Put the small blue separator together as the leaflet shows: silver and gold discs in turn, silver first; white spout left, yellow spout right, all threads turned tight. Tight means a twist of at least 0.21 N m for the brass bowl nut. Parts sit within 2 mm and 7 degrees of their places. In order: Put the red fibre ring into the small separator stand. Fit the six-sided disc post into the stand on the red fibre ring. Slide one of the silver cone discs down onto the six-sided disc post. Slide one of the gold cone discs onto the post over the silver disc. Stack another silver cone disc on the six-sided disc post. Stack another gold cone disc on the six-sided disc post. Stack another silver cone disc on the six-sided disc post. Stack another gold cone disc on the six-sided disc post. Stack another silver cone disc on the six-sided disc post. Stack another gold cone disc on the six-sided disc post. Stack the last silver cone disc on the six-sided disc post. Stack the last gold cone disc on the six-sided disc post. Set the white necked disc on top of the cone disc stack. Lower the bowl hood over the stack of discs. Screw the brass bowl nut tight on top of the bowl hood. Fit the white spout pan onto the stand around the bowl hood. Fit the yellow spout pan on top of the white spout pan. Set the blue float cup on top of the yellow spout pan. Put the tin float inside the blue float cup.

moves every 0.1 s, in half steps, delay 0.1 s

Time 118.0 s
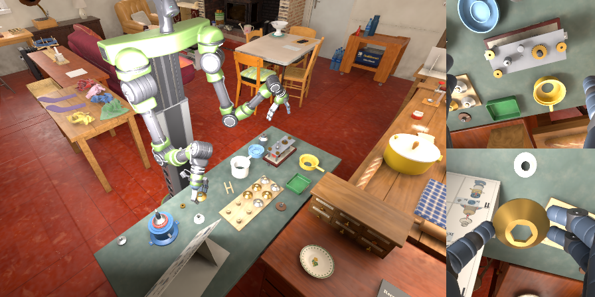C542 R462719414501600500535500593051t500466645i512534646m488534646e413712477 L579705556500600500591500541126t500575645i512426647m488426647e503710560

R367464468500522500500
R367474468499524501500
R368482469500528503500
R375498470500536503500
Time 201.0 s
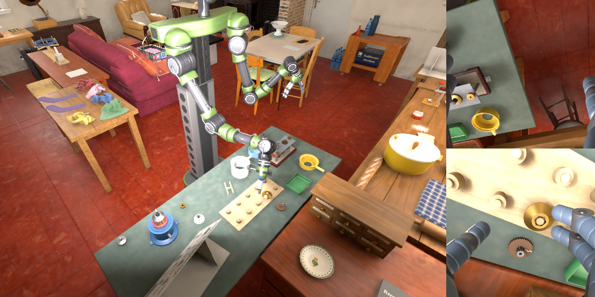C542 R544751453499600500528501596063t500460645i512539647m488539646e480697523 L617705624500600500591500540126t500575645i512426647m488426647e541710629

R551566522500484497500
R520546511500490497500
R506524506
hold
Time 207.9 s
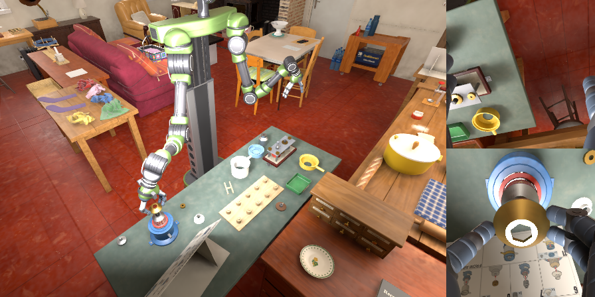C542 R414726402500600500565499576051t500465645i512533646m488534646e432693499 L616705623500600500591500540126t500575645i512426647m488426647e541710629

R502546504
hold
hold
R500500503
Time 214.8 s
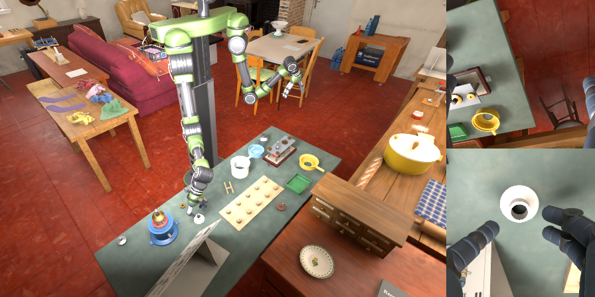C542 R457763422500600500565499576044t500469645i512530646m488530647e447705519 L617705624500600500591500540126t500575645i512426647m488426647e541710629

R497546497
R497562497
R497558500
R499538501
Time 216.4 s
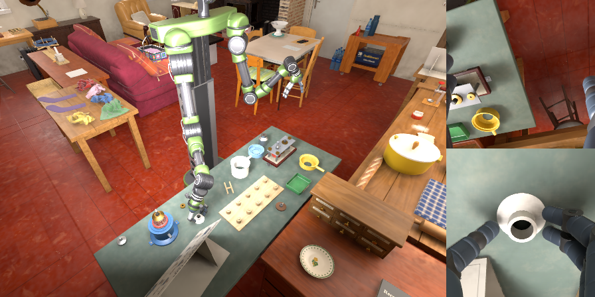C542 R457774422500600500565499576044t500469645i512530646m488530647e448704518 L617705624500600500591500540126t500575645i512426647m488426647e541710629

Rt500512500i500488500m500488500
Rt500503499i500498499m500497499
Rt500502500i500498500m500497500
Rt500501500i500500501m500499500
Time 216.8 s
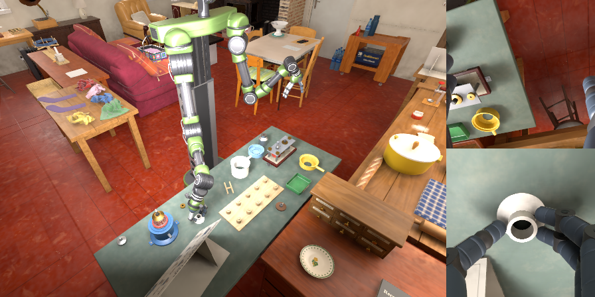C542 R457774422500600500565499576029t500477645i512523646m488523647e448704518 L617705624500600500591500540126t500575645i512426647m488426647e541710629

Rt500505499i500496500m500495499
Rt500502500i500497500m500497500
Rm500499500
Rt500503499i500497499m500497499
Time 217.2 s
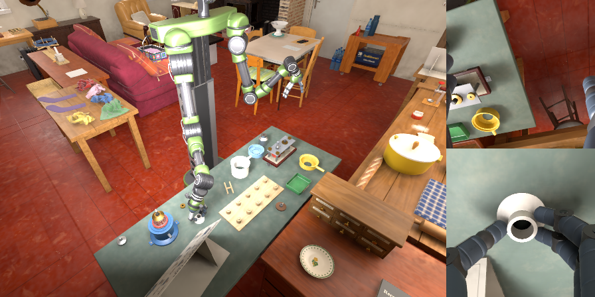C542 R457774422500600500565499576026t500478645i512522647m488521647e448704518 L617705624500600500591500540126t500575645i512426647m488426647e541710629

Rt500503499m500497499
hold
Ri500499500
hold
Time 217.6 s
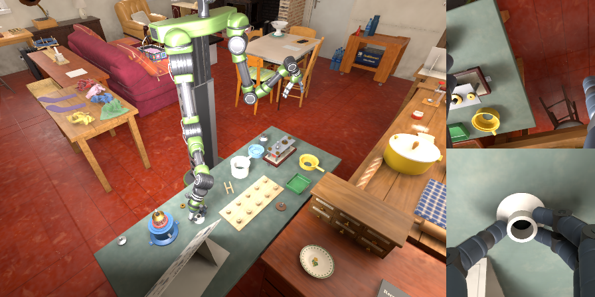C542 R457774422500600500565499576024t500479645i512520646m488520646e448704518 L617705624500600500591500540126t500575645i512426647m488426647e541710629

hold
R494466500t500502500i500498500
R489432497
R477396492t500503500
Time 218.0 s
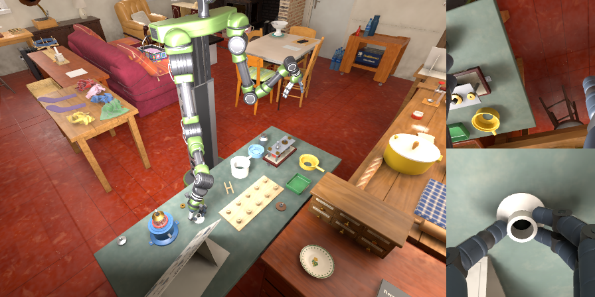C542 R457772421500600500565500576024t500479645i512520646m488520646e447705518 L617705624500600500591500540126t500575645i512426647m488426647e541710629

R467380488i500498499m500497499
R457372481
R451372478t500504499i500497499m500496499
R446374478500500500500
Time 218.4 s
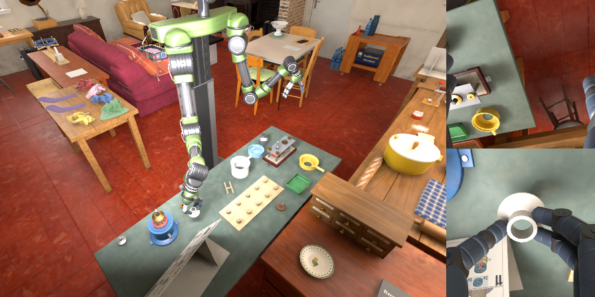C542 R451752419500600500565500576023t500479645i512520646m488519646e446704517 L617705624500600500591500540126t500575645i512426647m488426647e541710629

R444376477i500497499
R440376476
R439378474
R434380473
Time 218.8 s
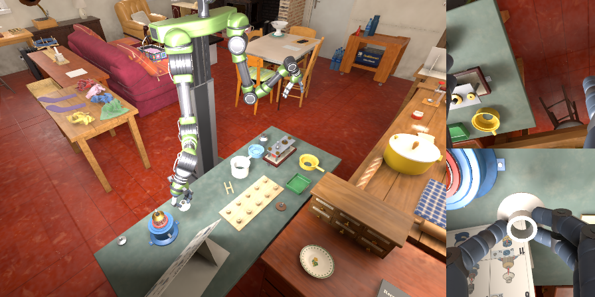C542 R442732415501600500565500576023t500480645i512519646m488519646e444702511 L617705624500600500591500540126t500575645i512426647m488426647e541710629

R430384472
R424388469
R420396468
R410426464
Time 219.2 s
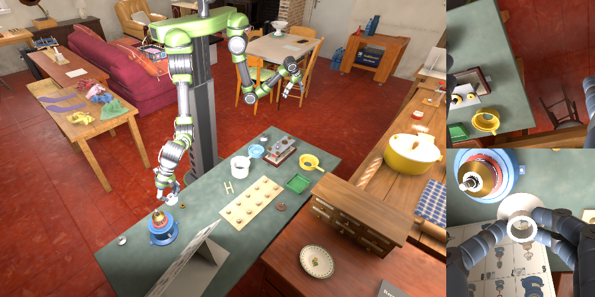C542 R430712410501600500565500576023t500480645i512519646m488519646e440696502 L617705624500600500591500540126t500575645i512426647m488426647e541710629

R406466462
R420528468
R446580478499500501500
R473612491
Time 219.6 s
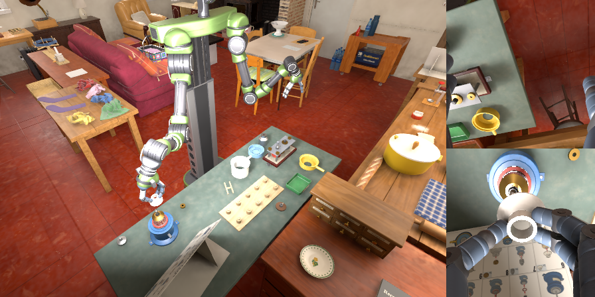C542 R416709403501600500565499576023t500480645i512519646m488519646e433689494 L617705624500600500591500540126t500575645i512426647m488426647e541710629

R490616499
R499596501
R500576503
R500544503
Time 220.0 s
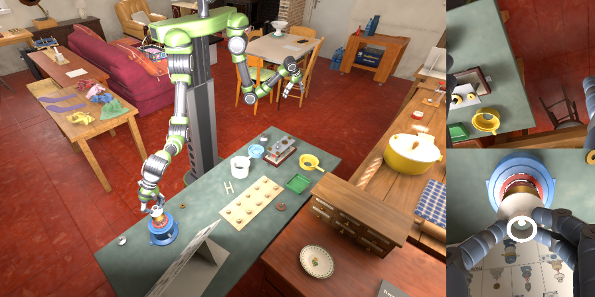C542 R414727402500600500565500576023t500480645i512519646m488519646e432693498 L617705623500600500591500540126t500575645i512426647m488426647e541710629

hold
hold
hold
hold
hold
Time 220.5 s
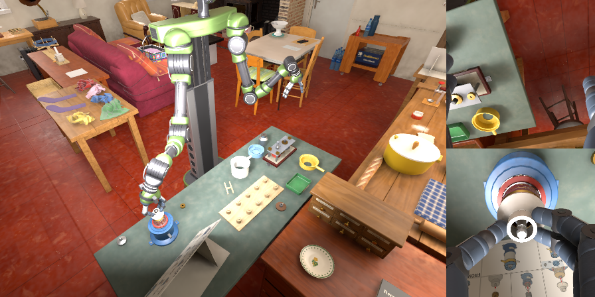C542 R414731402500600500565500576023t500480645i512519646m488519646e433694500 L617705624500600500591500540126t500575645i512426647m488426647e541710629

hold
R500496503
Rt500505499m500497500
hold
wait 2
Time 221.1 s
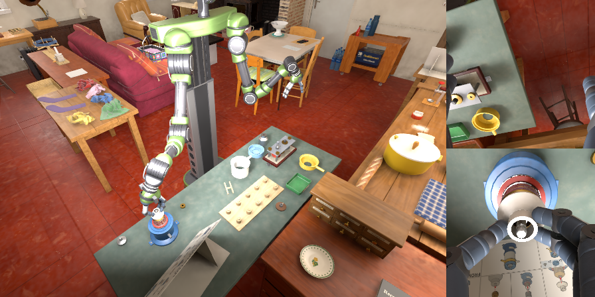C542 R414731402500600500565500576022t500480645i512520646m488520647e433694500 L617705624500600500591500540126t500575645i512426647m488426647e541710629

hold
R499500501497500497500
R499504501497500494500
R499506501497500494500t500504498m500495498
R499506501
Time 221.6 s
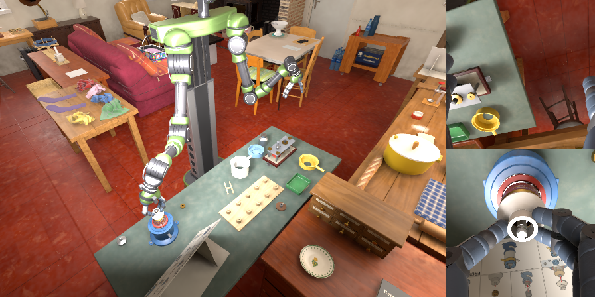C542 R414732402501600499565500576022t500480645i512520646m488520647e432694500 L617705624500600500591500540126t500575645i512426647m488426647e541710629

R499506501
R497506503
R500504503
R500504503
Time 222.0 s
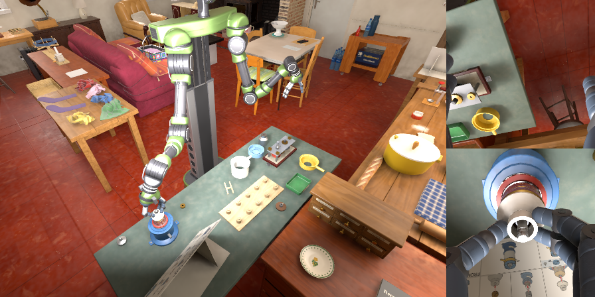C542 R414733402503600498565500576022t500480645i512520646m488519646e432695501 L617705624500600500591500540126t500575645i512426647m488426647e541710629

hold
hold
hold
R500500503501500501500
R499502504504500501500
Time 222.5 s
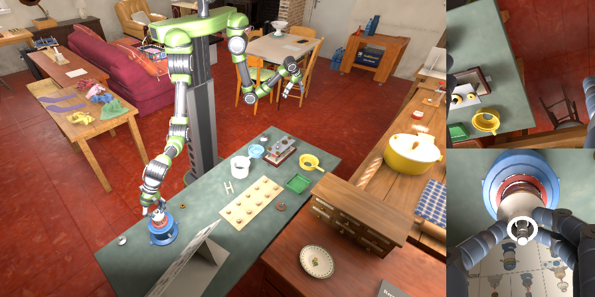C542 R414734402503600498565500576022t500480645i512520646m488519646e432695501 L617705624500600500591500540126t500575645i512426647m488426647e541710629

hold
Rt500503499i500497500m500497500
R499498501t500501500i500499500m500499500
Rt500499500i500501500m500501500
Rt500498500i500502500m500502500
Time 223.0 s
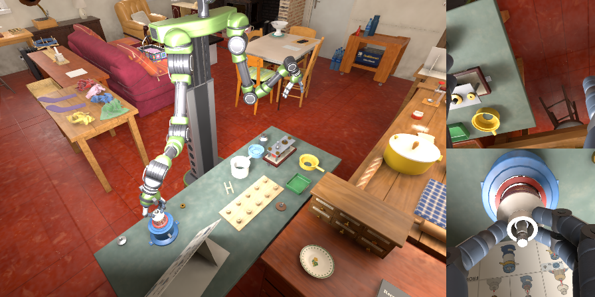C542 R414734402502600500565498576023t500480645i512520646m488520647e432694500 L617705624500600500591500540126t500575645i512426647m488426647e541710629

Rt500497500i500504500m500503500
Rt500496500i500505500m500504500
Rt500493500i500506500m500507500
Ri500505500
Rm500505500
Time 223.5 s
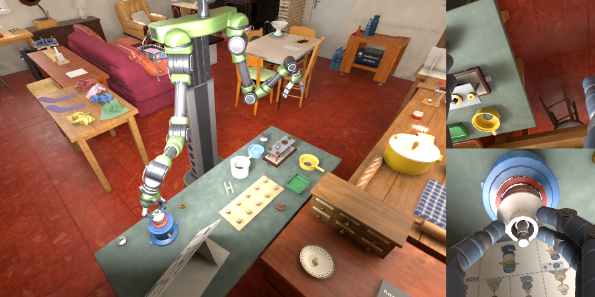C542 R413734402502600500565498576031t500476645i512524646m488523647e432694500 L617705624500600500591500540126t500575645i512426647m488426647e541710629

Rt500498501i500502500
hold
hold
R502462504500494500500
R506426508500488500500t500496500i500504500m500504500
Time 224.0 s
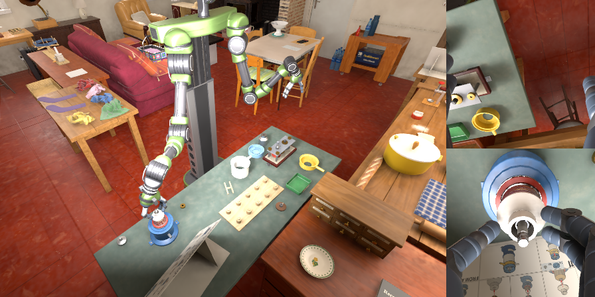C542 R413734402502600500565498576042t500470646i512528646m488529647e432694500 L617705624500600500591500540126t500575645i512426647m488426647e541710629

R517392522499480501500t500494500i500506500m500506500
R532384542500474500500i500506500
R552392564500470500500
R567406581500468500500
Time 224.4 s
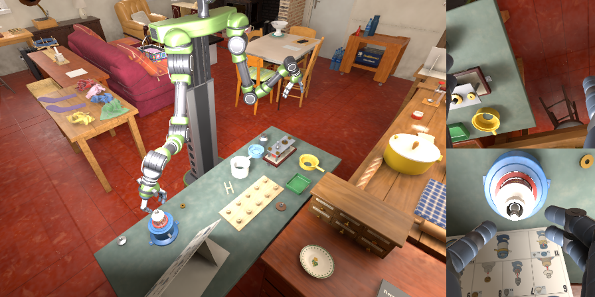C542 R415723404502600500559499580049t500466646i512532646m488533647e432694500 L617705623500600500591500540126t500575645i512426647m488426647e541710629

R578428595500466500500
R586446604501466499500
R589462610501466499500
R590474611503468500500
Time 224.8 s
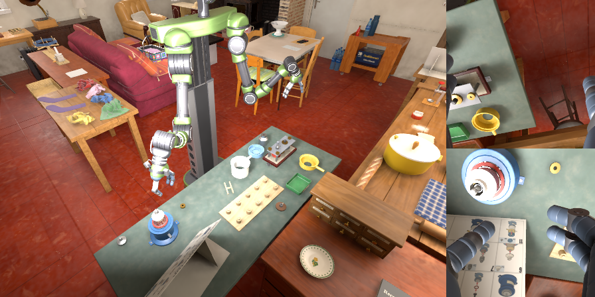C542 R428707419501600499541500591053t500465646i512535646m488535647e436699507 L617705624500600500591500540126t500575645i512426647m488426647e541710629

R591484613503468500500
R594490613503468500500
R594496613501468499500
R594502613501470499500
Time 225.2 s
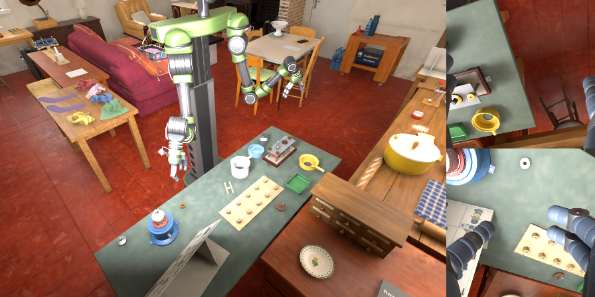C542 R443703437501600500524500597053t500464646i512535646m488535647e441705518 L617705624500600500591500540126t500575645i512426647m488426647e541710629

R593506614501470499500
R593510614501470499500
R591514613501468499500
R593516611501466499500
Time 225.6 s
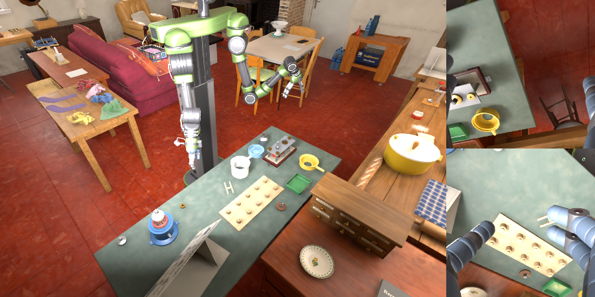C542 R457703454501600500508500600053t500464646i512535646m488535647e444710531 L617705624500600500591500540126t500575645i512426647m488426647e541710629

R591518610503464500500
R591520610501464501500
R590524611501464499500
R590526611501464499500
